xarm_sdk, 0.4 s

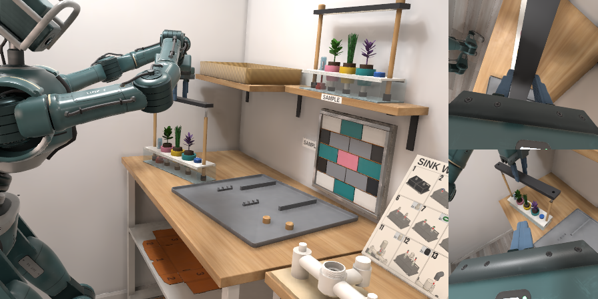R 463 231 394, 15 77 -62, 98 -18 0, 0. L 531 508 309, 0 0 -100, 90 45 0, 39. Base. Camera 247 -1186 517, 27 93 -24, 96 -26 5
right.set_servo_cartesian([463.2, 231.3, 394.0, 179.6, -51.7, 79.8])
right.set_gripper_position(0)
left.set_servo_cartesian([530.8, 507.6, 308.5, -179.8, -0.3, 116.5])
left.set_gripper_position(304)
base.move(0.0, 0.0, 0.0)

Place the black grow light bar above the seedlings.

right.set_servo_cartesian([462.9, 231.1, 393.9, 179.7, -51.7, 79.8])
left.set_servo_cartesian([529.7, 505.4, 301.4, -179.8, -0.3, 116.5])
left.set_gripper_position(231)
base.move(0.2, -0.1, 0.0)
